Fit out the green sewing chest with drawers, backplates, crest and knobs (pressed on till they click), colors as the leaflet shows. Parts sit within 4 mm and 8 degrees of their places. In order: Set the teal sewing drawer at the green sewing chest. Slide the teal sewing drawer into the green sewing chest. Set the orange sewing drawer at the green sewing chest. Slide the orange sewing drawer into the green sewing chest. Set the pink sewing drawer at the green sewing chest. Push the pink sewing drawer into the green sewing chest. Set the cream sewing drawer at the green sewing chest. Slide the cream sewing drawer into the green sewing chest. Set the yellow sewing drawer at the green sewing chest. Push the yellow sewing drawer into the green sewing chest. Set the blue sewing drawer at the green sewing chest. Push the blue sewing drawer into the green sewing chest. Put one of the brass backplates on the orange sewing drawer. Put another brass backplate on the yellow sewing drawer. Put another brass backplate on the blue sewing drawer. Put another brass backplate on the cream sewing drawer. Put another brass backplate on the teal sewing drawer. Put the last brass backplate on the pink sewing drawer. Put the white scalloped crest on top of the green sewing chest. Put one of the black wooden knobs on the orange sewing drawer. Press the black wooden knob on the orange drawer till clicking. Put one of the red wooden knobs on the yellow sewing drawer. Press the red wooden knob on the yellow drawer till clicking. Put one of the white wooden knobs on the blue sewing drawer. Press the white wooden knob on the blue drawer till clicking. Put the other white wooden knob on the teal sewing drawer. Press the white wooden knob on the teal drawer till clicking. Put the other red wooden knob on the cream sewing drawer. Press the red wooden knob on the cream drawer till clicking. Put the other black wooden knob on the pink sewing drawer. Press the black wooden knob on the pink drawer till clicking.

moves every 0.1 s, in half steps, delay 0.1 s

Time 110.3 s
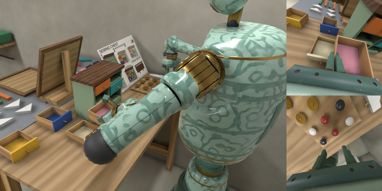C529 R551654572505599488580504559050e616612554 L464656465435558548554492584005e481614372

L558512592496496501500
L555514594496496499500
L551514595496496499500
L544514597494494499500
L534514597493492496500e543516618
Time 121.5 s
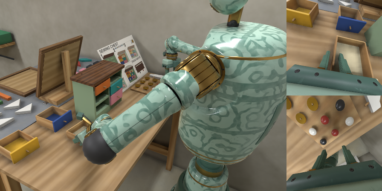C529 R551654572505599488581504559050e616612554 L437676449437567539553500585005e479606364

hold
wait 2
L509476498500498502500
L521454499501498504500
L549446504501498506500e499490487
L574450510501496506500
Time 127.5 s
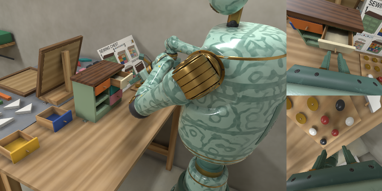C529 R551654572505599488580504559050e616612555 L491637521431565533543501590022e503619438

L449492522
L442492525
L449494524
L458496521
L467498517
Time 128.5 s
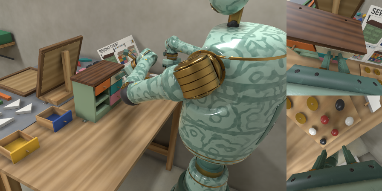C529 R551654572505599488581504559050e616612555 L474635529432565533544500590022e496609441

L518498486500500500508
L537498468
L526508438499504498500
L494520414499506496500
L466530403499506496500e454528404
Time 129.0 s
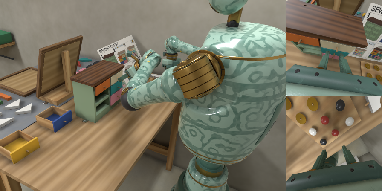C529 R551654572505599487580504559050e616612555 L479636520434566534546500589030e494617431

L452532404499504498500
L444530408496504499500
L442530411
L437528412
L434528416500502500500
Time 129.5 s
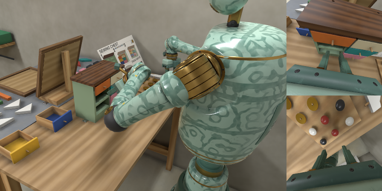C529 R551654572505599487581504559050e616612555 L465644496436568536549500587030e482618404

L429528419
L427526420500502502500
L424524424
L423524427
L420524431
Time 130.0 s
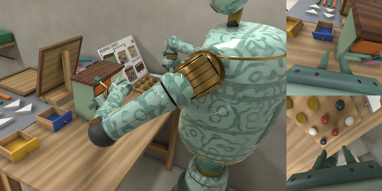C529 R551654572505599488581504559050e616612555 L445652475436567537550501586030e476611381

L416522432500502500500
L413520435
L410518439
L409516445
L406516448
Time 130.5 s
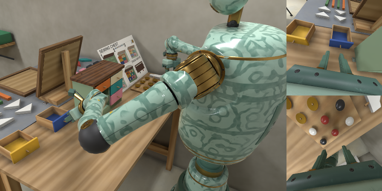C529 R551654572505599488581504559050e616612555 L422658458436567537551501586030e474603369

L402514455
L400510461
L399508469
L403508476502502500500
L418504482
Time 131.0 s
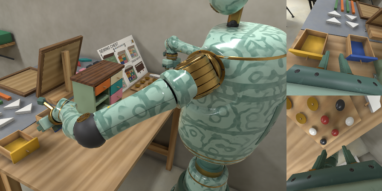C529 R551654572505599488581504559050e616612555 L395661448436567538551500586030e471598374

L443500488
L470498497
L490498500
hold
hold
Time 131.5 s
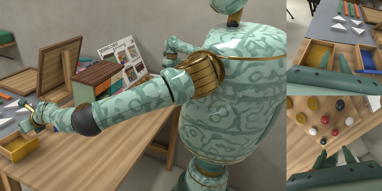C529 R551654572505599488581504559050e616612555 L385661446436567539552500586030e469597379

hold
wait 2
L502518500500498500500
L502536500
L502546500
L502544500
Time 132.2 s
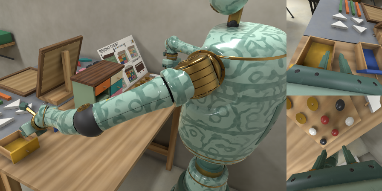C529 R551654572505599488581504559050e616612555 L385668446436567538551500586030e470600383

L502540499
L500532500
L500516500
L500504500
hold
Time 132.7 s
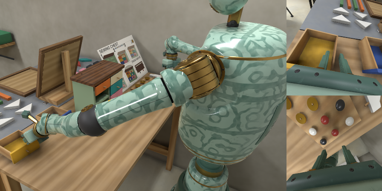C529 R551654572505599488580504559050e616612555 L385675446436567538551500586030e471603387

L500500500500500500470
hold
hold
L502498499
hold
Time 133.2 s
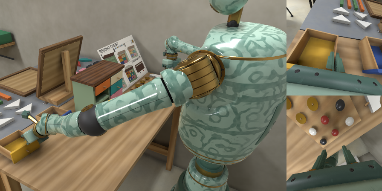C529 R551654572505599488581504559050e616612555 L385675446436567538551500586005e471603387

hold
L500498500
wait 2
L510474500502500500500
L526452502505500503500
L557446504507500506500
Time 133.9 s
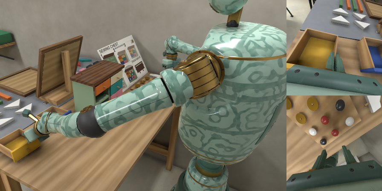C529 R551654572505599487581504559050e616612555 L387670446436566539551499586005e471602381

L586450509508500508500
L602458513506498508500
L603468517505498505500
L606474520505498505500
L606478522503498505500
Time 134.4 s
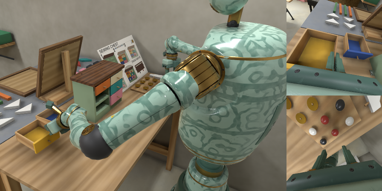C529 R551654572505599487581504559050e616612555 L413660450431560541550497587005e478606364

L607480526
L605482532501498502500
L604484536501496502500
L602484539
L602486544500498500500
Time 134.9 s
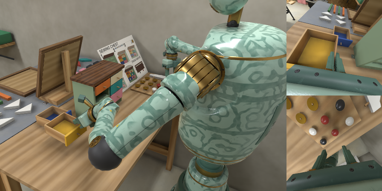C529 R551654572505599488581504559050e616612555 L440655458429558540547498588005e484614365

L599488549500496500500
L597488557498496500500
L593488564
L585488572499498498500
L579488579497498497500
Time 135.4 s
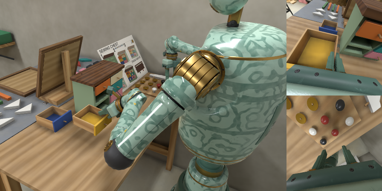C529 R551654572505599488581504559050e616612555 L465652473429559537545498589005e493628382

L570488585497498497500
L558488592497498495500
L546490598497500495500
L534490597495500495500
L524490580497500495500
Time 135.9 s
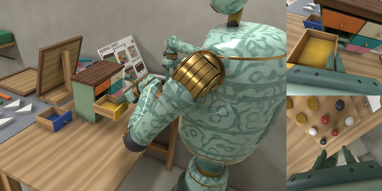C529 R551654572505599488580504559050e616612555 L479650498430564534543500590005e504634411

L514492559499502496500
L507496531
hold
L500498498500500500500
hold
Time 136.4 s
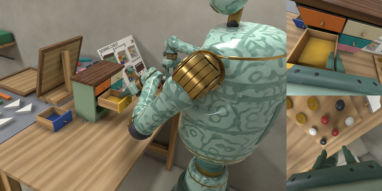C529 R551654572505599488581504559050e616612555 L481649506432565534544500590005e506632419

hold
hold
hold
L491500504501500502500
L482500508
L479498509
